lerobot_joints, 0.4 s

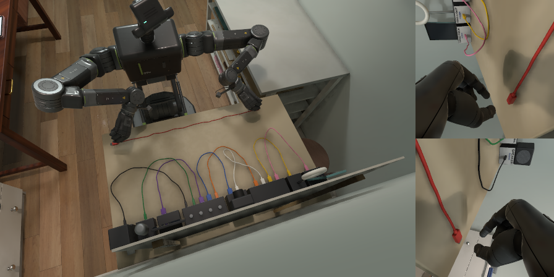R joints 131 34 -118 139 61 -115 79, 423 -257 57, 1 -78 -62, 100 1 0, 5, tips 15 33 124, 16 61 126, 7 44 74, -10 40 66, -22 39 60. L joints 129 84 -117 139 31 -97 34, 431 457 56, 0 77 -63, -100 -1 0, 5, tips 15 -33 125, 16 -61 125, 6 -44 74, -10 -40 66, -22 -39 59. Torso joints 131. Base. Camera 954 -30 997, -39 18 -90, 30 95 6
{"right_j1.pos": 131.5, "right_j2.pos": 34.3, "right_j3.pos": -118.1, "right_j4.pos": 139.2, "right_j5.pos": 61.3, "right_j6.pos": -115.3, "right_j7.pos": 78.7, "right_grip.pos": 5, "right_thumb_x.pos": 15.0, "right_thumb_y.pos": 32.8, "right_thumb_z.pos": 124.5, "right_index_x.pos": 15.7, "right_index_y.pos": 61.1, "right_index_z.pos": 125.7, "right_middle_x.pos": 6.5, "right_middle_y.pos": 43.6, "right_middle_z.pos": 74.4, "right_ring_x.pos": -10.3, "right_ring_y.pos": 40.5, "right_ring_z.pos": 65.8, "right_little_x.pos": -21.6, "right_little_y.pos": 39.1, "right_little_z.pos": 59.6, "left_j1.pos": 129.5, "left_j2.pos": 83.9, "left_j3.pos": -116.8, "left_j4.pos": 138.7, "left_j5.pos": 31.2, "left_j6.pos": -97.2, "left_j7.pos": 34.2, "left_grip.pos": 5, "left_thumb_x.pos": 15.2, "left_thumb_y.pos": -32.8, "left_thumb_z.pos": 124.7, "left_index_x.pos": 15.7, "left_index_y.pos": -60.9, "left_index_z.pos": 125.4, "left_middle_x.pos": 6.0, "left_middle_y.pos": -43.9, "left_middle_z.pos": 74.1, "left_ring_x.pos": -10.1, "left_ring_y.pos": -40.1, "left_ring_z.pos": 65.9, "left_little_x.pos": -21.8, "left_little_y.pos": -39.5, "left_little_z.pos": 59.1, "t1.pos": 131.1, "forward.pos": 0.0, "left.pos": 0.0, "turn_left.pos": 0.0}

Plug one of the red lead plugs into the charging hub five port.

{"right_j1.pos": 132.7, "right_j2.pos": 32.9, "right_j3.pos": -121.4, "right_j4.pos": 139.2, "right_j5.pos": 61.5, "right_j6.pos": -113.2, "right_j7.pos": 81.2, "right_grip.pos": 13, "right_thumb_x.pos": 15.0, "right_thumb_y.pos": 26.8, "right_thumb_z.pos": 124.5, "right_index_x.pos": 14.7, "right_index_y.pos": 67.1, "right_index_z.pos": 125.7, "right_middle_x.pos": 5.7, "right_middle_y.pos": 43.7, "right_middle_z.pos": 74.4, "right_ring_x.pos": -10.4, "right_ring_y.pos": 40.0, "right_ring_z.pos": 66.2, "right_little_x.pos": -20.9, "right_little_y.pos": 39.5, "right_little_z.pos": 59.6, "left_j1.pos": 128.5, "left_j2.pos": 84.0, "left_j3.pos": -117.6, "left_j4.pos": 138.8, "left_j5.pos": 29.7, "left_j6.pos": -96.7, "left_j7.pos": 35.3, "left_grip.pos": 10, "left_thumb_x.pos": 15.2, "left_thumb_y.pos": -28.8, "left_thumb_z.pos": 124.7, "left_index_x.pos": 15.7, "left_index_y.pos": -63.4, "left_index_z.pos": 125.4, "left_middle_x.pos": 6.0, "left_middle_y.pos": -44.0, "left_middle_z.pos": 74.2, "left_ring_x.pos": -10.1, "left_ring_y.pos": -40.2, "left_ring_z.pos": 66.1, "left_little_x.pos": -21.7, "left_little_y.pos": -39.5, "left_little_z.pos": 59.1, "t1.pos": 129.7, "forward.pos": 0.2, "left.pos": 0.0, "turn_left.pos": 0.0}
